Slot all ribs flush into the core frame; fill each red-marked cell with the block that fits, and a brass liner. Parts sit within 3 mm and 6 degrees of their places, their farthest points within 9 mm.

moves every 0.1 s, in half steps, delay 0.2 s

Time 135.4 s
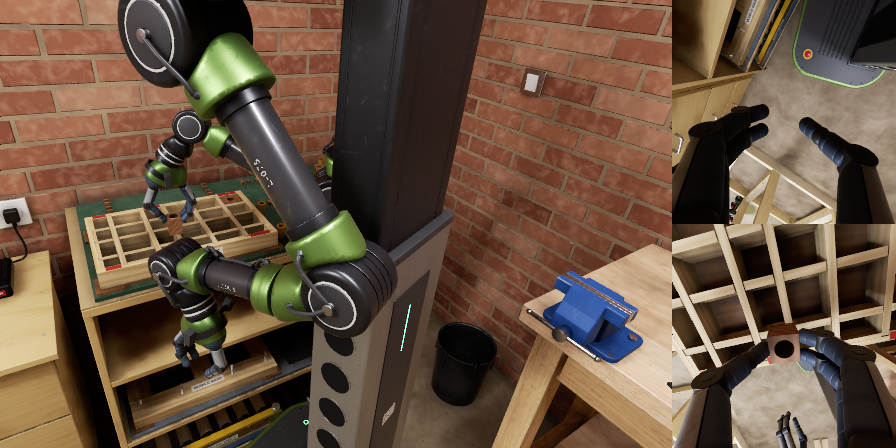C529 R401630477499600508589497545027t500478645i512522646m488522647e497606483 L443668404482598510584521450033t500525645i512476646m488476646e510585366

R392512403
R417524425500494502500
R444534451
R472530476
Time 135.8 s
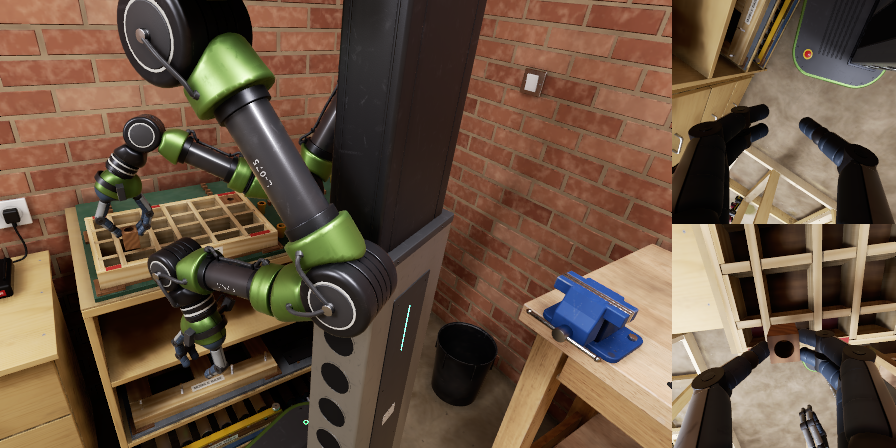C529 R385631462499600508586497551027t500478645i512522646m488522647e482599477 L443668404482598510584521450033t500525645i512476646m488476646e510585366

hold
hold
hold
hold
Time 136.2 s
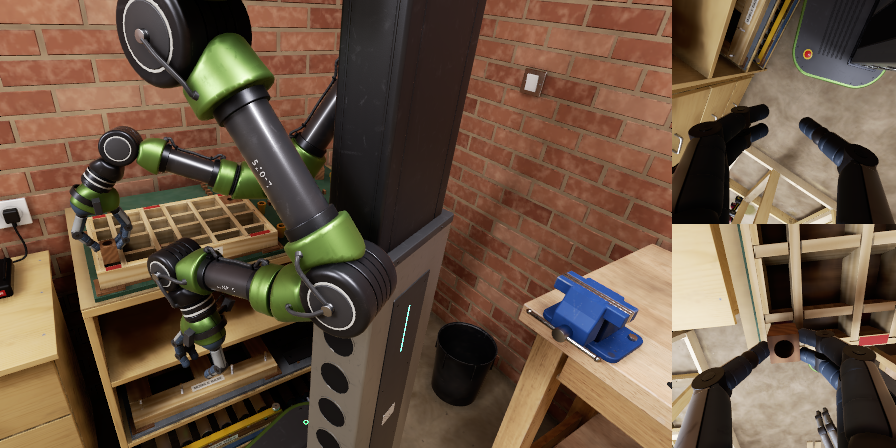C529 R380635458498600508585497552027t500478645i512522646m488522647e479598476 L443668404482598510584521450033t500525645i512476646m488476646e510585366

hold
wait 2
R504498502
hold
hold
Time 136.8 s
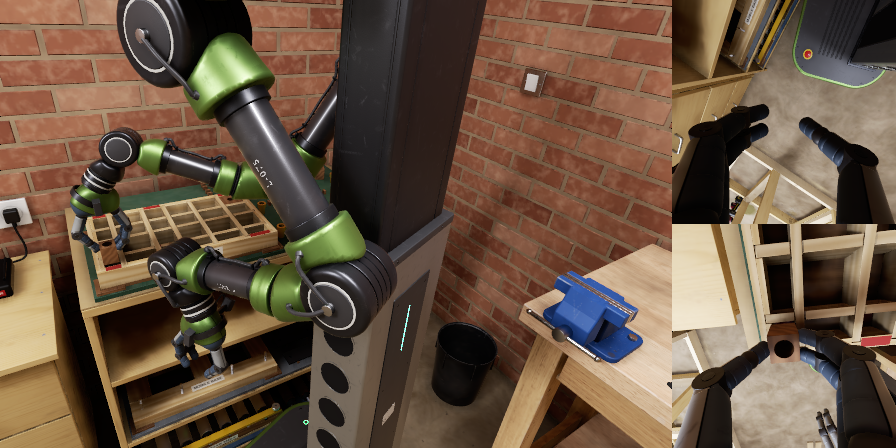C529 R380635458498600508585498552027t500478645i512522646m488522647e479598476 L443668404482598510584521450033t500525645i512476646m488476646e510585366

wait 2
R502500502498500500500
R502502502
R502506502
R502508502
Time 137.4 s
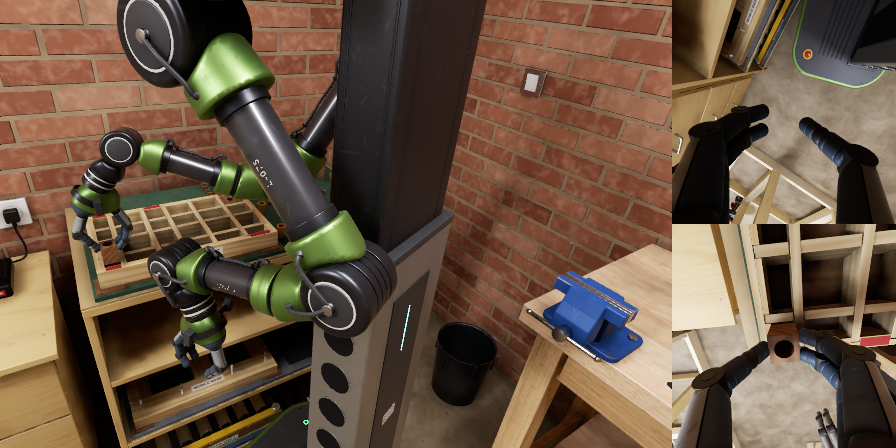C529 R380635458498600507585498552027t500478645i512522646m488522647e479598477 L443668404482598510584521450033t500525645i512476646m488476646e510585366

R502510502
R502512500
R502514500
R502514500
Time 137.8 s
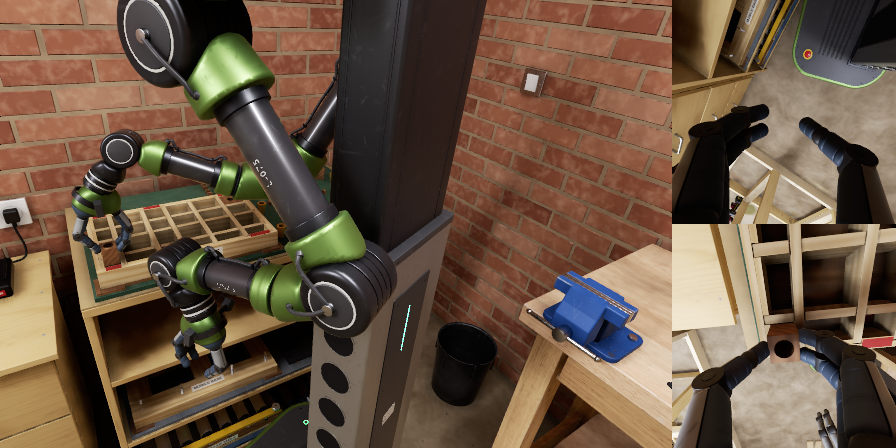C529 R380637458498600507585498552027t500478645i512522646m488522647e480598477 L443668404482598510584521450033t500525645i512476646m488476646e510585366

R502512500
R502512502
R502512502
R502512502
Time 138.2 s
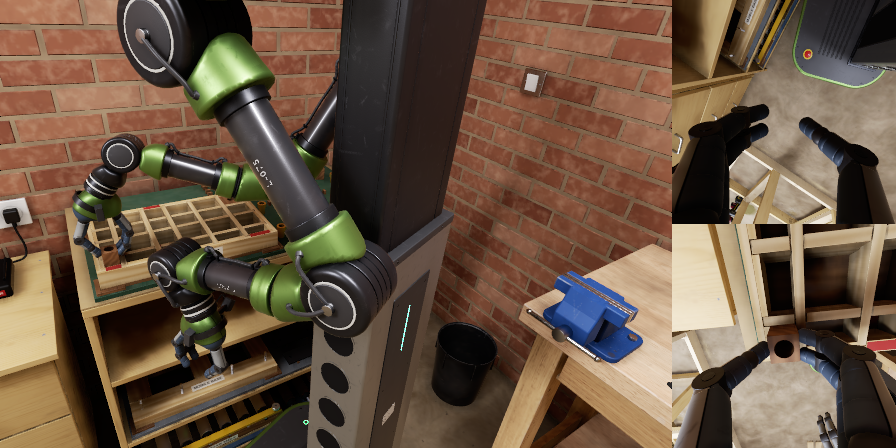C529 R380640458498600507585498552027t500478645i512522646m488522647e480599477 L443668404482598510584521450033t500525645i512476646m488476646e510585366

R502512500
R502512500
R504512500
R504512500
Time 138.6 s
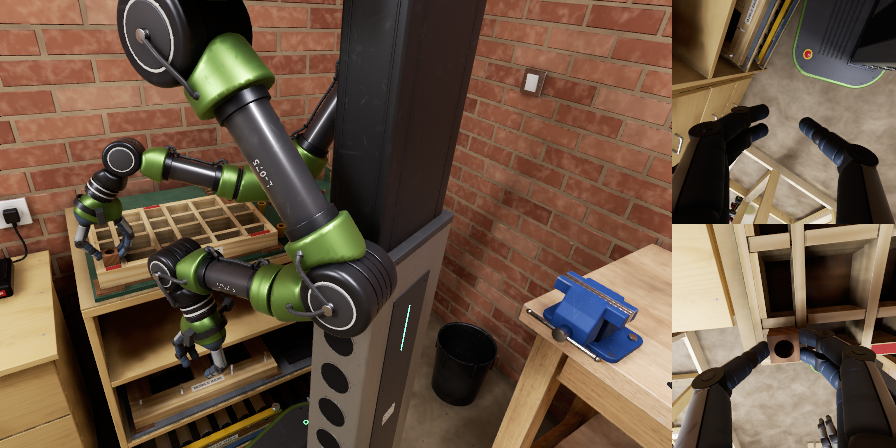C529 R380642458498600507585498552027t500478645i512522646m488522647e480599477 L443668404482598510584521450033t500525645i512476646m488476646e510585366

R504512500
R502512500
hold
R502506502
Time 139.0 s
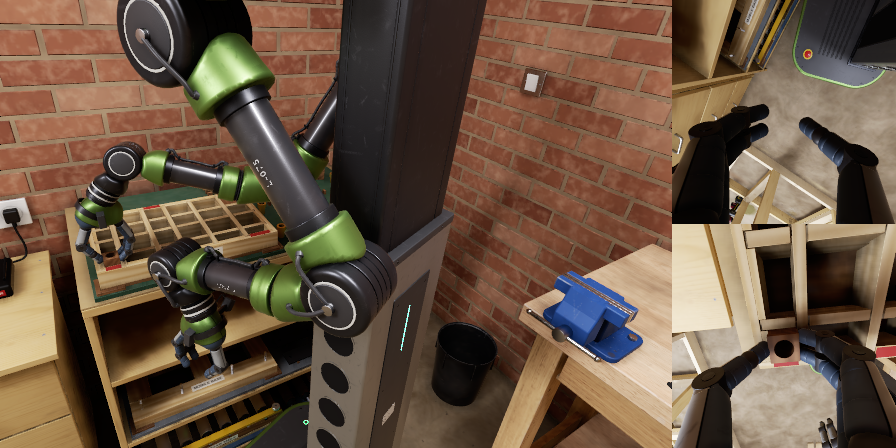C529 R380644458498600507585498552027t500478645i512522646m488522647e481599477 L443668404482598510584521450033t500525645i512476646m488476646e510585366

hold
hold
Rt500507498i500493498m500493498
R502502502t500501500i500499500m500499500
R502492502t500499500i500502500m500501500
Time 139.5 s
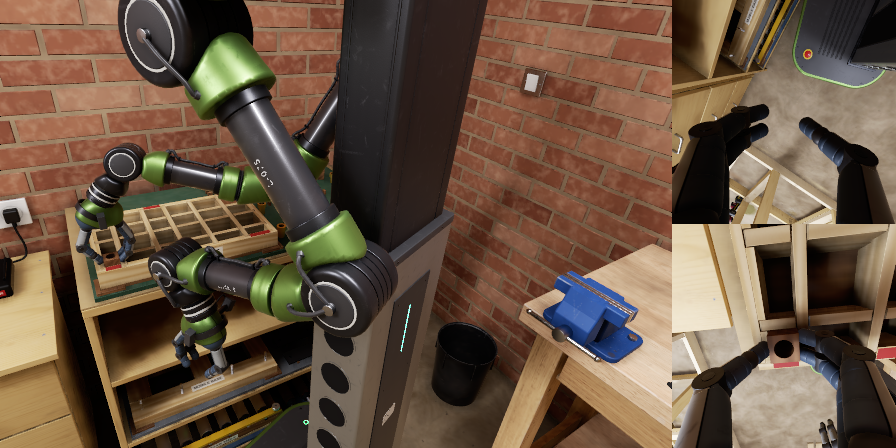C529 R380644458498600507585498552027t500478645i512522646m488522646e481599477 L443668404482598510584521450033t500525645i512476646m488476646e510585366

R509480507500500500500t500498500i500503500m500503500
R529466530t500497500i500504500m500504500
R553460556500504500500t500492500i500508500m500508500
R581466586500510500500t500482500i500516500m500516500
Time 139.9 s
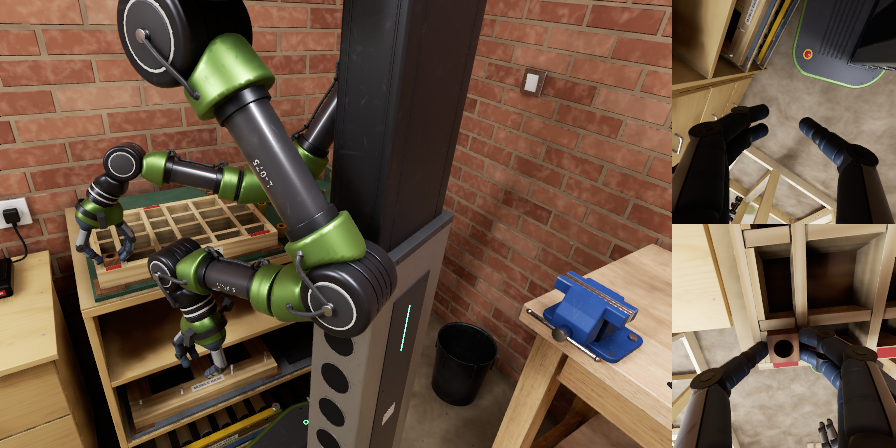C529 R381642458498600507585498552032t500475645i512524646m488524646e482599477 L443668404482598510584521450033t500525645i512476646m488476646e510585366

R603478608500518500500t500476499i500522500m500522500
R614488621498526500500t500482500i500518500m500519500
R617494625498532498500t500491500
R619498625498536498500i500505500
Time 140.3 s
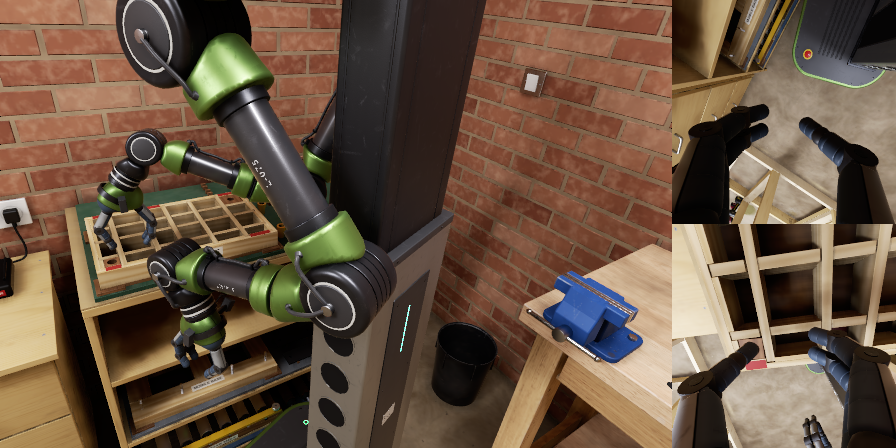C529 R395637474498600506589499545076t500451645i512545647m488544647e495605482 L443668404482598511584521450033t500525645i512476646m488476646e510585366

R617498625500538498500
R619500625500538498500
R617498625500538498500
R619500625498538498500
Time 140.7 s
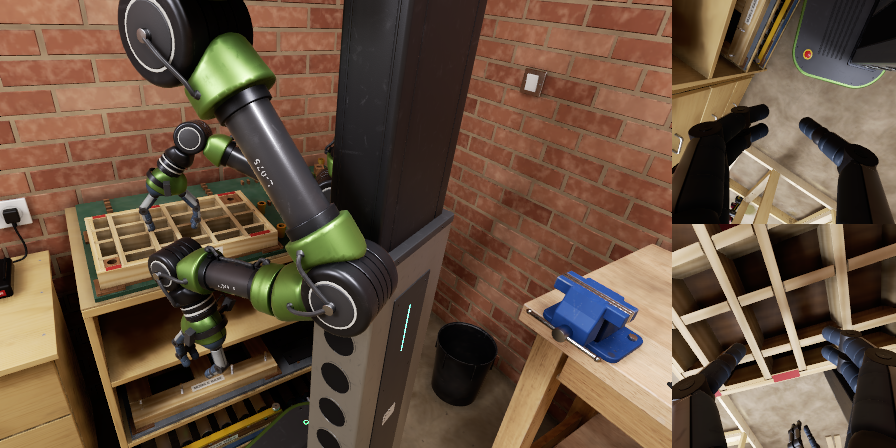C529 R414637494500600505597499526083t500449646i512549647m488549646e512609485 L443668404482598510584521450033t500525645i512476646m488476646e510585366

R619500625498538500500
R619500623500538500500
R620500620500538500500
R622498618500538498500
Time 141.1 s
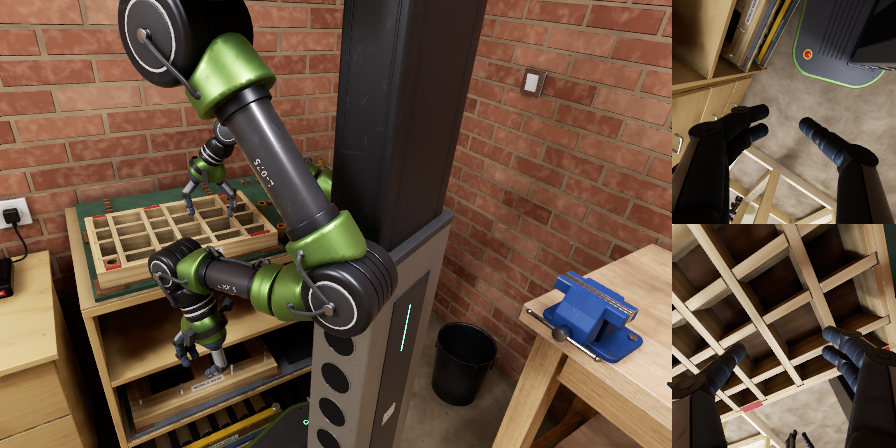C529 R433637514500600503600499506083t500449646i512549647m488549646e525610483 L443668404482598510584521450033t500525645i512476646m488476646e510585366

R626500616500538498500
R628500614500538498500
R632500609500538500500
R635500605500536500500
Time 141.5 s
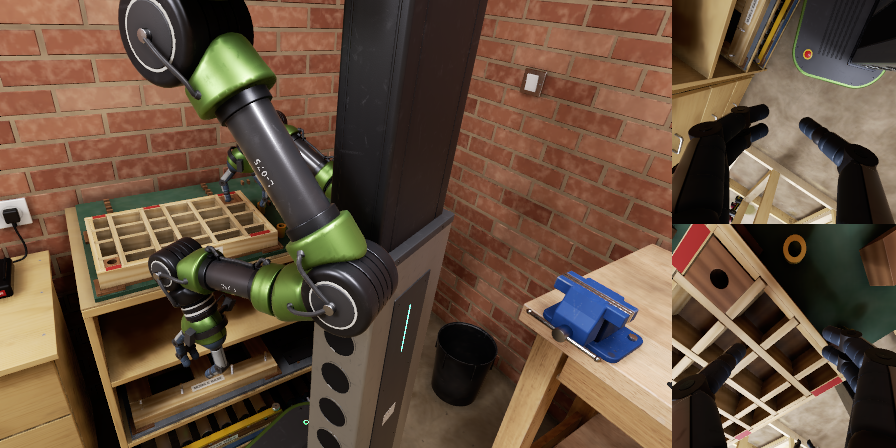C529 R453637533501600502599499485083t500449646i512549647m488549646e532609477 L443668404482598510584521450033t500525645i512476646m488476646e510585366

R641500597500536500500
R648500588500538500500
R653500576500538498500
R659500557500538498500
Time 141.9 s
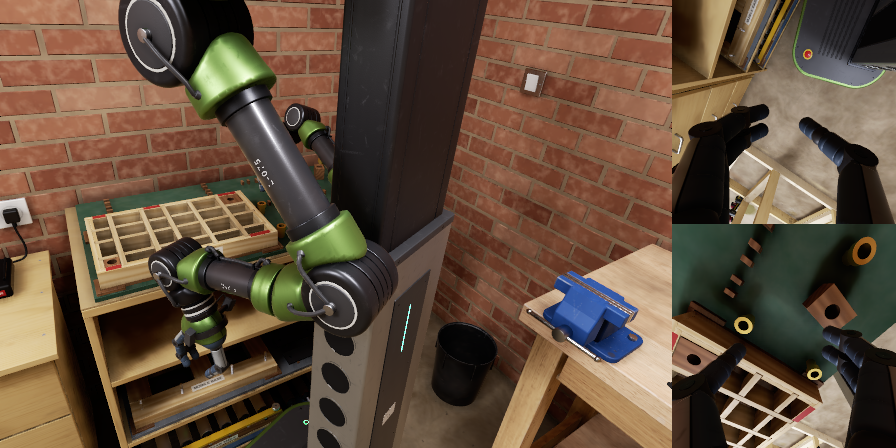C529 R475637549500600501594500465083t500449646i512549647m488549646e531609471 L443668404482598510584521450033t500525645i512476646m488476646e510585366

R664500538500538498500
R668500516500536500500
R670502498500532500500
R665506486500524500500
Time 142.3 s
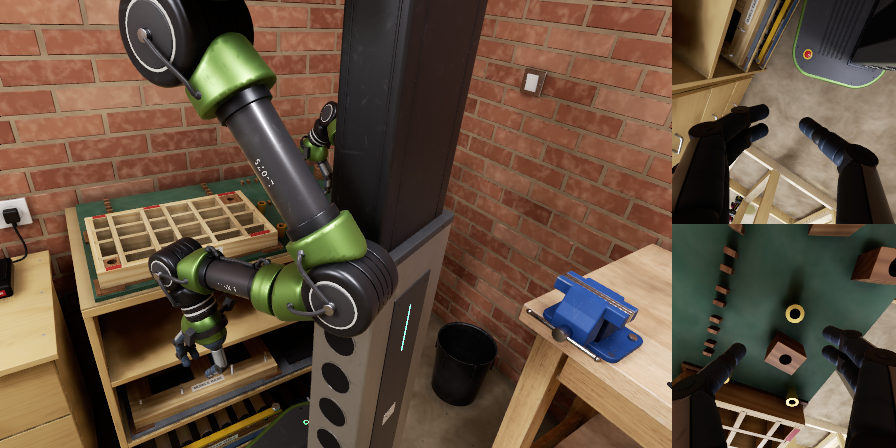C529 R501637557500600500584500446083t500449646i512549647m488549646e526608466 L443668404482598510584521450033t500525645i512476646m488476646e510585366

R651514483500518498500
R615530484
R573542490
R538536497
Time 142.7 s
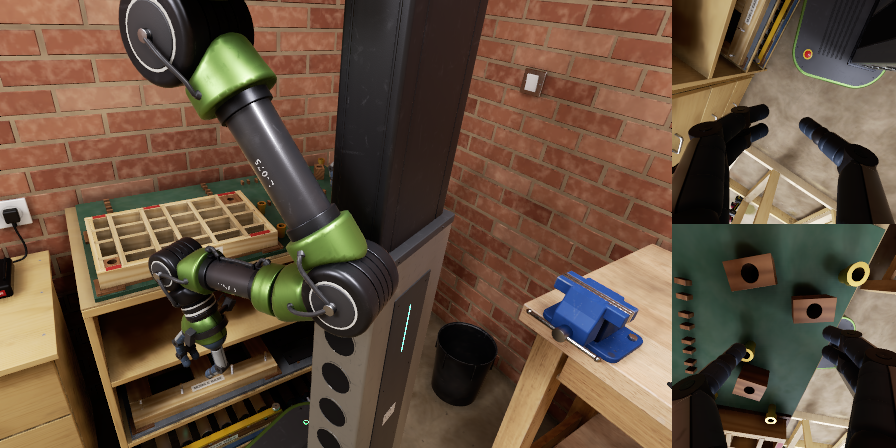C529 R525638554499600500577501437083t500449646i512549647m488549646e519607463 L443668404482598510584521450033t500525645i512476646m488476646e510585366

R516522499
hold
hold
hold
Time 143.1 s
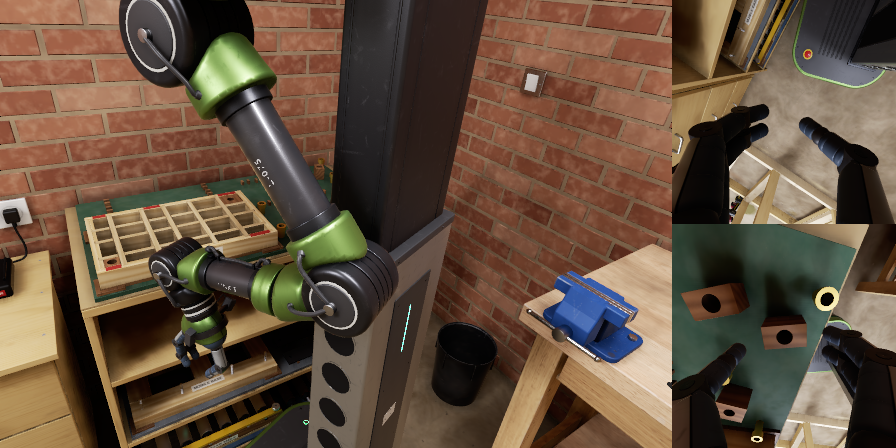C529 R530643554500600500577500436083t500449646i512549647m488549646e517607463 L443668404482598510584521450033t500525645i512476646m488476646e510585366

hold
hold
hold
R498500500
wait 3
R500510498t500505500i500496500m500495500
R500522498
R500530498t500505500i500496500m500495500
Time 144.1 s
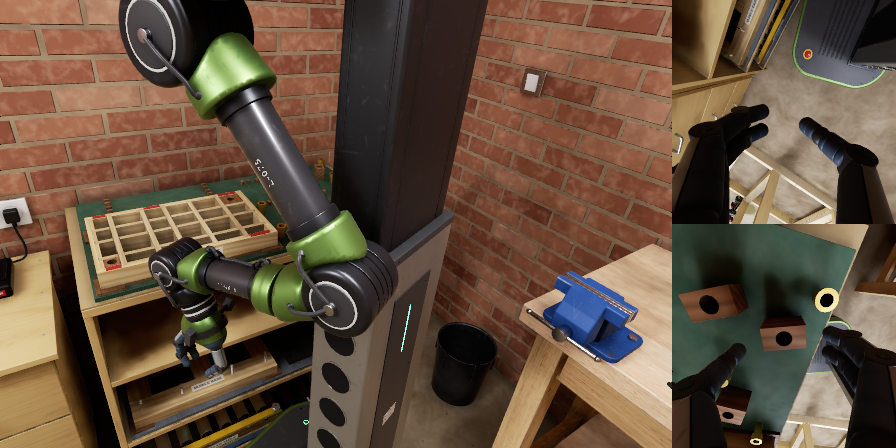C529 R530643554500600500577500436083t500449646i512549647m488549646e517607463 L443668404482598510584521450033t500525645i512476646m488476646e510585366

R500530498t500505500i500496500m500495500
R500526498t500505500i500496500m500495500
R500520500t500505500i500495500m500495500
R500512500t500505500i500495500m500495500
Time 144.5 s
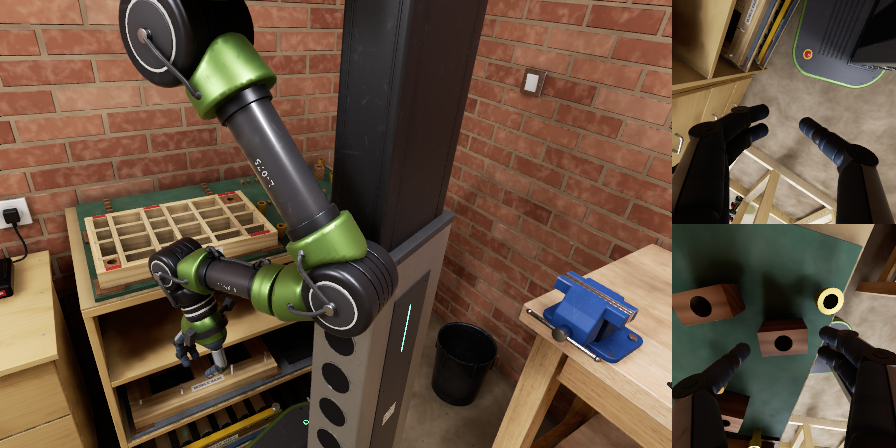C529 R530648553500600500577500436069t500457646i512544647m488542646e517607462 L443668404482598510584521450033t500525645i512476646m488476646e510585366

R500506500500502500500t500505500i500495500m500495500
Rt500505500i500495500m500495500
Rt500505500i500495500m500495500
Rt500505500i500495500m500495500
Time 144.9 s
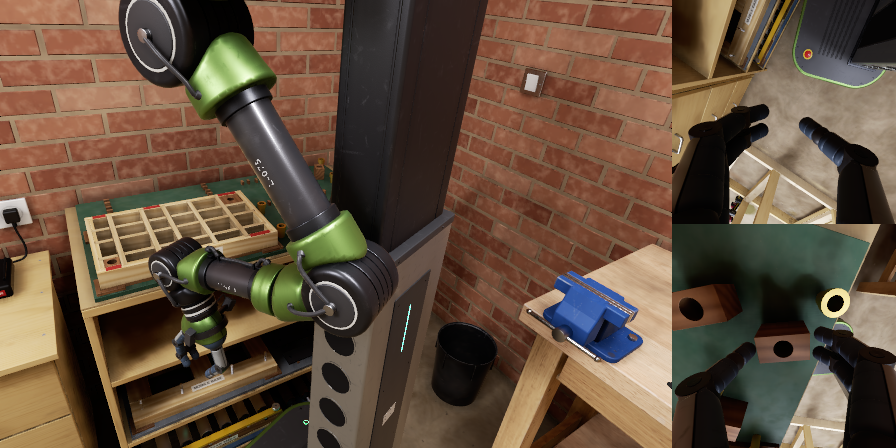C529 R530650553500600500577500436058t500462646i512538647m488537646e516607461 L443668404482598510584521450033t500525645i512476646m488476646e510585366

Rt500501500i500495500m500495500
Ri500499500m500501500
Rt500507499i500496499m500496500
Rt500514497i500492498m500492498
R500498500t500519495i500487497m500487497
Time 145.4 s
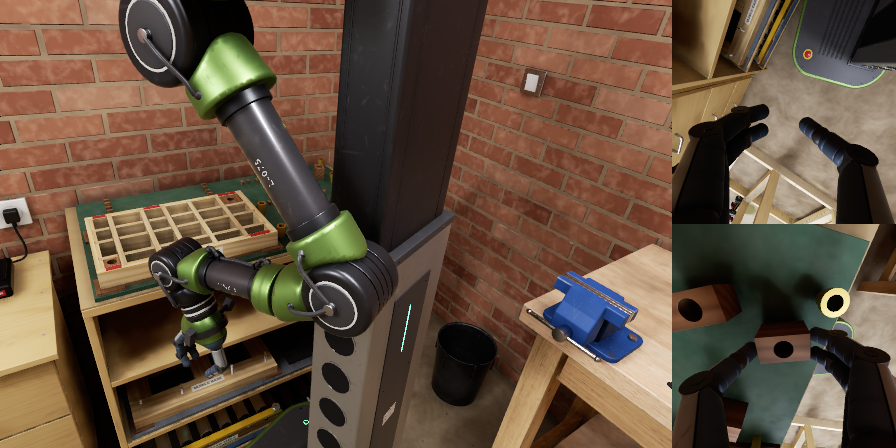C529 R530650553500600500576500436054t500463646i512535647m488535647e516607461 L443668404482598510584521450033t500525645i512476646m488476646e510585366

R500486500t500517496
R498468500500498500500i500486497m500486497
R492438499500496500500
R479414494500490500500
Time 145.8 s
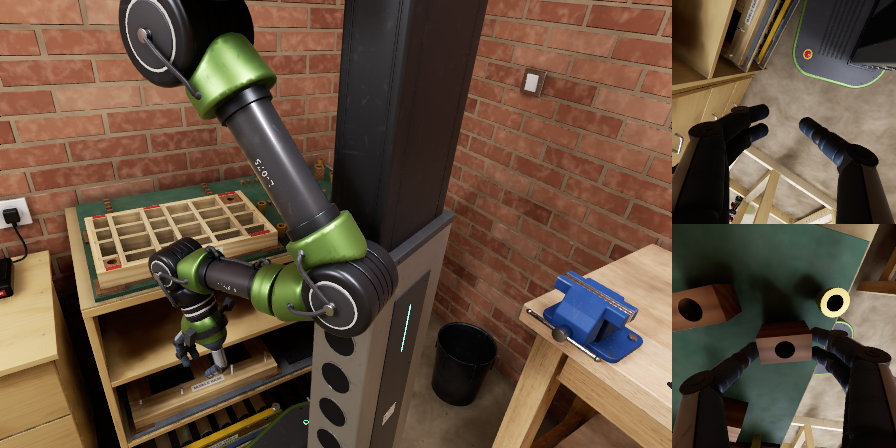C529 R530649553500600500576500436051t500467645i512535647m488535646e517607462 L443668404482598510584521450033t500525645i512476646m488476646e510585366

R447404484500474500500
R410410475500458500500
R377434466500444500500
R358460460498438500500
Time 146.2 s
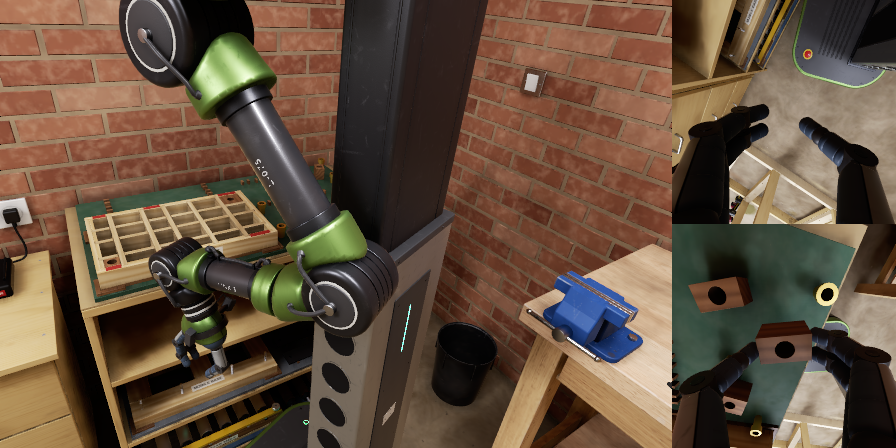C529 R523634552501600500583500445051t500466645i512534646m488534646e519607463 L443668404482598510584521450033t500525645i512476646m488476646e510585366

R349482450498434500500
R349494442498432502500
R352500432498432502500
R357500420498432502500
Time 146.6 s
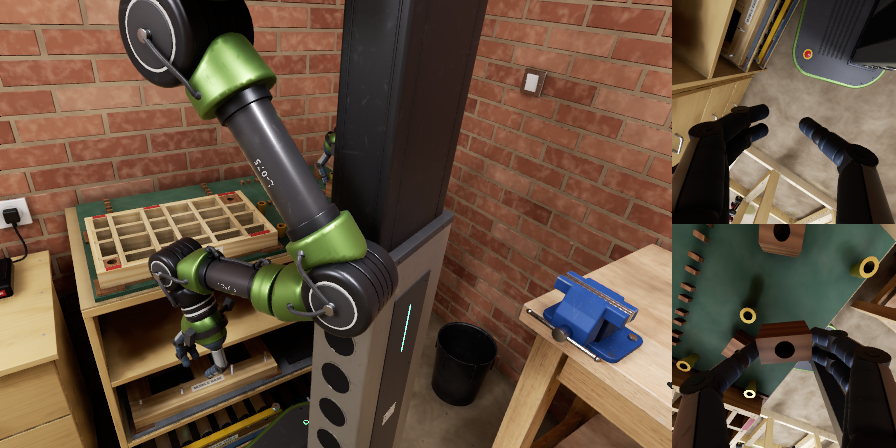C529 R500629545502600500597498477051t500466645i512534646m488534646e527607462 L443668404482598510584521450033t500525645i512476646m488476646e510585366

R366500407498432502500
R375500394500432502500
R384502383498432502500
R391504377498434502500
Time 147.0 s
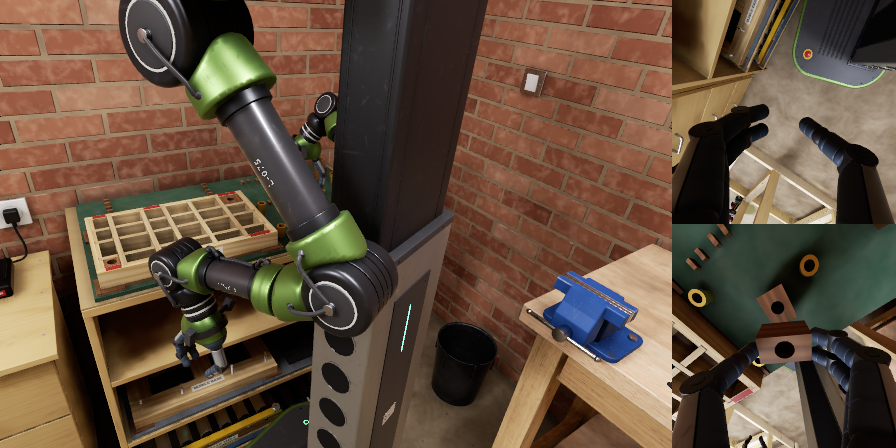C529 R480629533502600500600498510051t500466645i512534646m488534646e534607466 L443668404482598510584521450033t500525645i512476646m488476646e510585366

R401508376498442502500
R412516383498454502500
R432528409498470502500
R455536440498484500500
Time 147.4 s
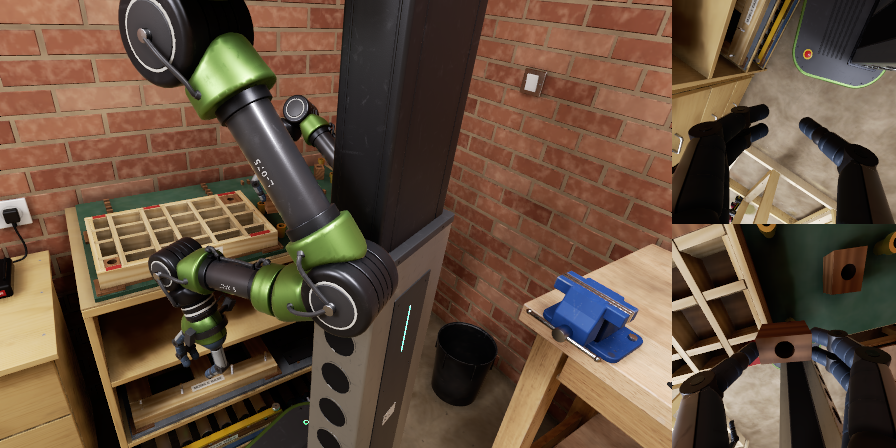C529 R461630512502600501589498546051t500466645i512534646m488534646e539608472 L443668404482598510584521450033t500525645i512476646m488476646e510585366

R477532468
hold
hold
hold
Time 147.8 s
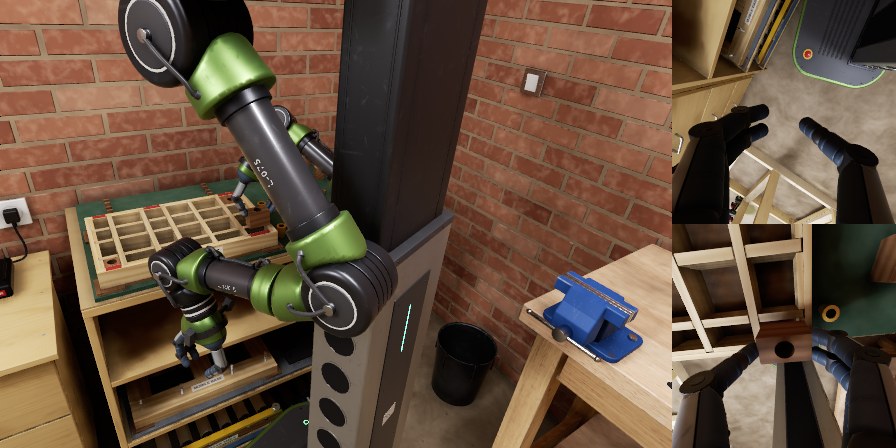C529 R456635504502600501585498552051t500466645i512534646m488534646e541608474 L443668404482598510584521450033t500525645i512476646m488476646e510585366

hold
R498500500
R498502500
R498504500
R498508500500498500500
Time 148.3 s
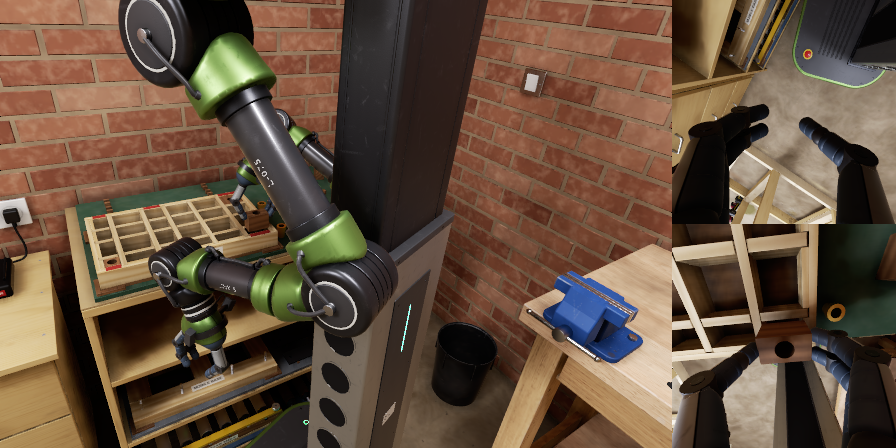C529 R456635504501600500585499552051t500466645i512534646m488534646e541608474 L443668404482598510584521450033t500525645i512476646m488476646e510585366

R498510500
R500512500
R500512500
R500512500
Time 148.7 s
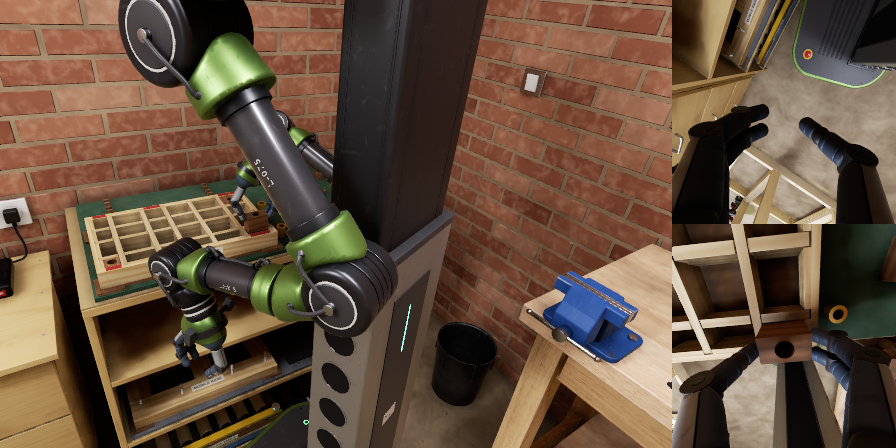C529 R455637504501600500585499553051t500466645i512534646m488534646e541608474 L443668404482598510584521450033t500525645i512476646m488476646e510585366

R500512500
R500512500
R500512500
R500514500
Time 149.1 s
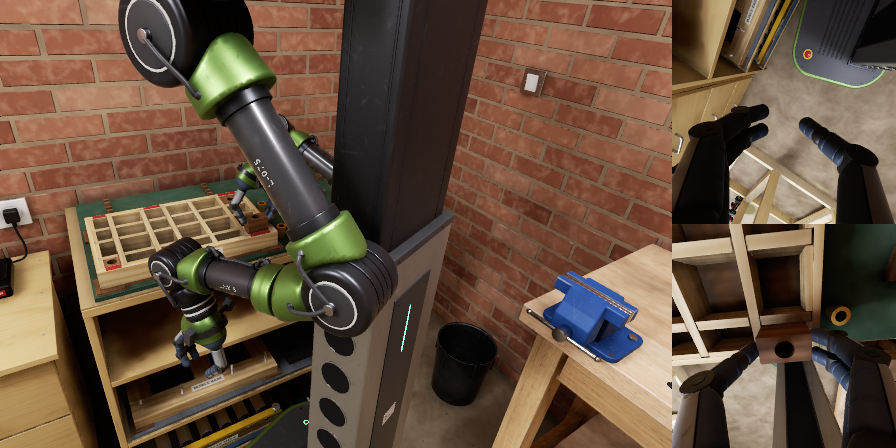C529 R455639504501600500585499553051t500466645i512534646m488534646e542607474 L443668404482598510584521450033t500525645i512476646m488476646e510585366

R500514500
R500514500
R500512500
R500512500
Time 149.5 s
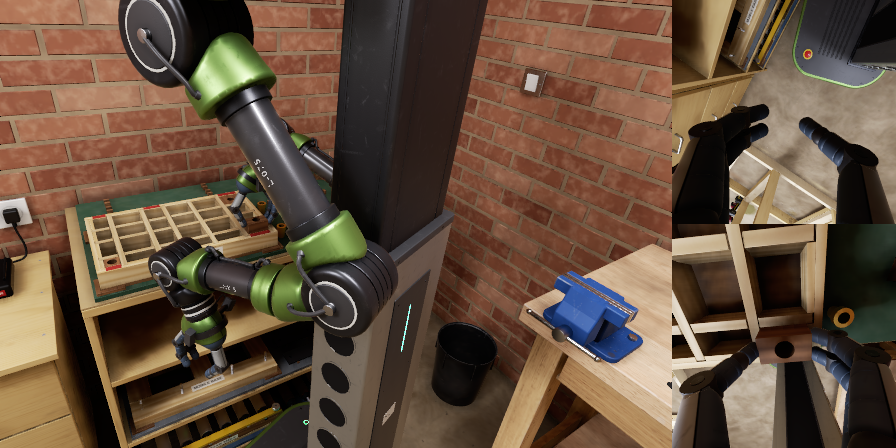C529 R455641504501600500585499553051t500466645i512534646m488534646e542607473 L443668404482598510584521450033t500525645i512476646m488476646e510585366

R500512500
R500512500
R500512500
hold
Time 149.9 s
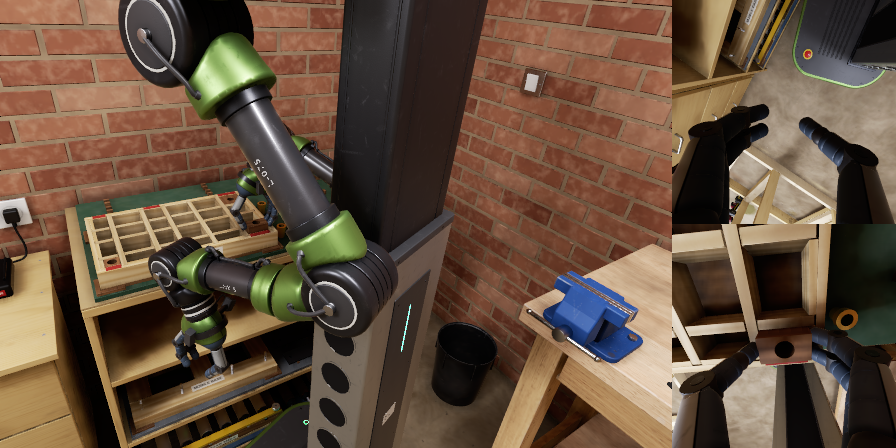C529 R455643504501600500585499553051t500466645i512534646m488534646e543607473 L443668404482598510584521450033t500525645i512476646m488476646e510585366

hold
hold
Rt500508499i500493499m500493499
R500500500t500501500i500500501m500499500
R502492500t500498500i500501500m500501500
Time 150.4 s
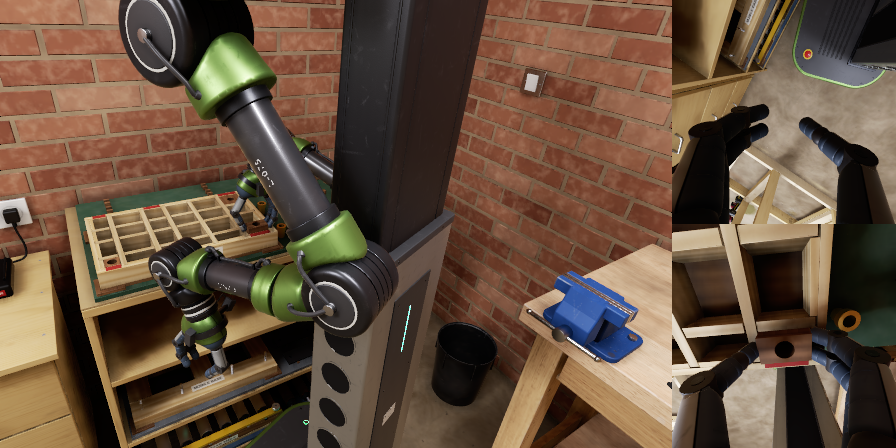C529 R455644504501600500585499553051t500467645i512534646m488534646e543607473 L443668404482598510584521450033t500525645i512476646m488476646e510585366

R506480505500502500500t500497500i500503500m500502500
R522468524500506500500t500497500i500504500m500504500
R544462546500512500500t500492500i500508500m500508500
R570468574500526500500t500485500i500512500m500513500
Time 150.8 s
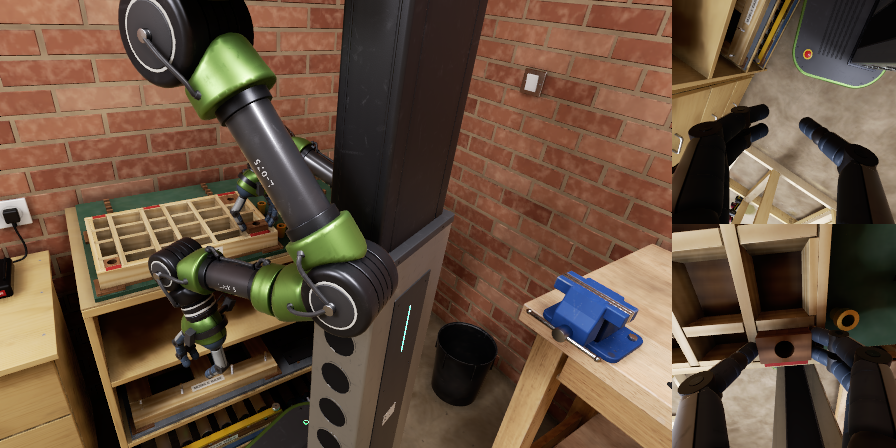C529 R456642505501600500586499552057t500463645i512538647m488537646e543607473 L443668404482598510584521450033t500525645i512476646m488476646e510585366

R590478595500542500500t500488500m500510500
R603488608500554500500
R608494613500558500500
R610498615500560498500
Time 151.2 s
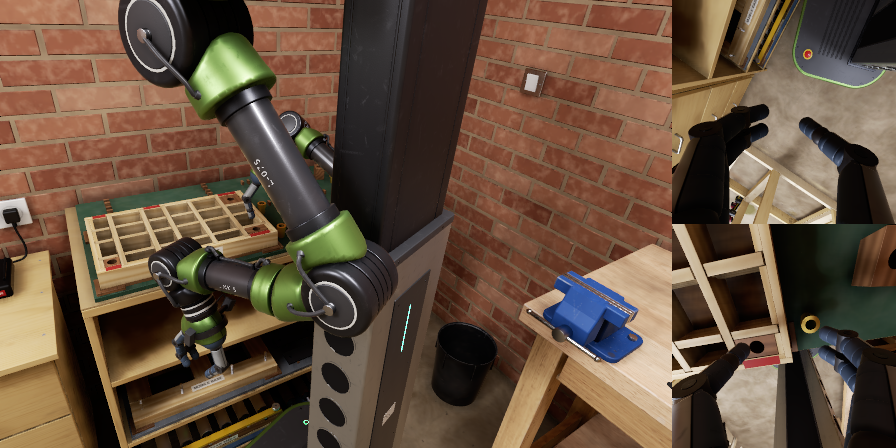C529 R467637517501600500592500538080t500451645i512548647m488548647e541606465 L443668404482598510584521450033t500525645i512476646m488476646e510585366

R610500617502562498500m500501500
R610500617502562498500
R612500617502562498500
R612500617502562498500
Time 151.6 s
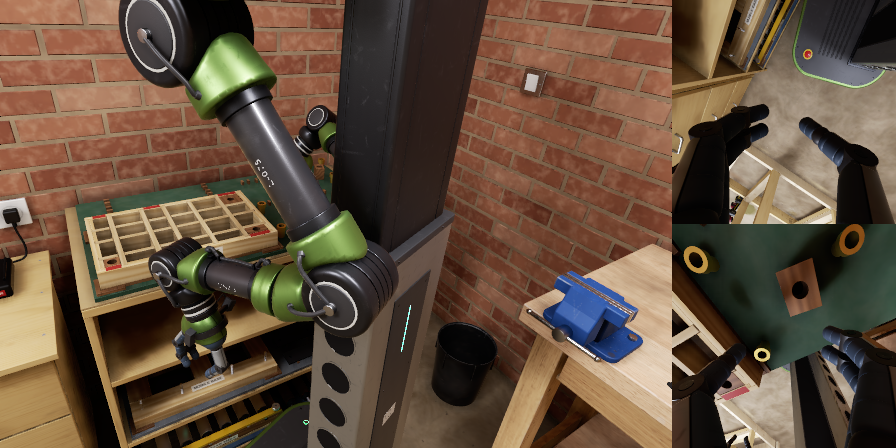C529 R484637535500600499600500506082t500450645i512549647m488549646e532607461 L443668404482598510584521450033t500525645i512476646m488476646e510585366

R612500619502562498500
R612500619502562498500
R610502617502562498500
R606508612502552498500
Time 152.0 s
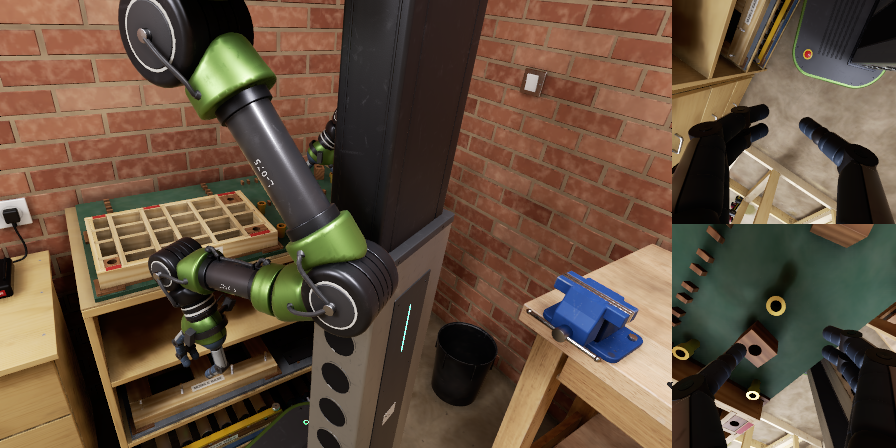C529 R502637554500600499596500472082t500450645i512549647m488549646e524609470 L443668404482598510584521450033t500525645i512476646m488476646e510585366

R597516602502542498500
R573528576502526498500
R546538548
R522532522
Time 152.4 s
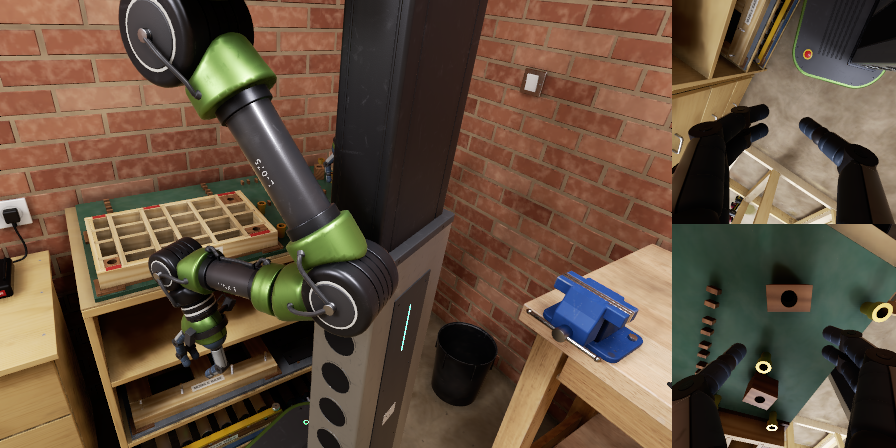C529 R518639571500600499585500447082t500450645i512549647m488549646e524610482 L443668404482598510584521450033t500525645i512476646m488476646e510585366

R507518509502502500500
hold
hold
R500500498
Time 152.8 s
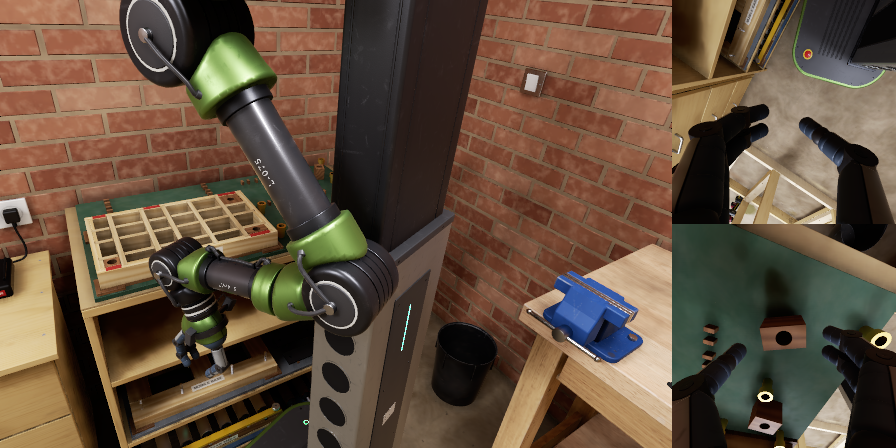C529 R522643576500600500582500443082t500450645i512549647m488549646e524610484 L443668404482598510584521450033t500525645i512476646m488476646e510585366

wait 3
R500498498
hold
hold
R500508498t500506500i500495500m500495500
R500518498
R500526496t500506500m500495500
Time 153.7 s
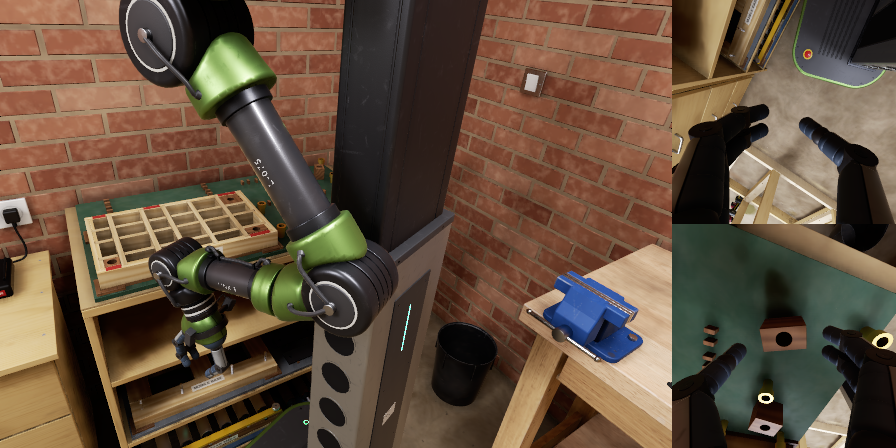C529 R522643576500600500582500443082t500450645i512549647m488549646e524610483 L443668404482598510584521450033t500525645i512476646m488476646e510585366

R500528498t500506500i500495500m500495500
R500524498t500505500i500495500m500495500
R500520498t500505500i500495500m500495500
Rt500505500i500495500m500495500
